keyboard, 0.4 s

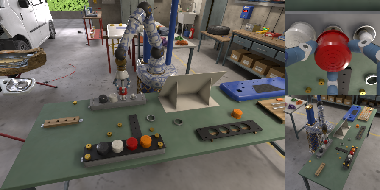R -132 575 908, 0 100 -4, 95 -1 -31, 51, tips 0 -34 146, 30 17 146, -28 16 146. Base. Camera 700, 1 57 82, 100 -1 0

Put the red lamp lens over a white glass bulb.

> a1 f20 w1 x14
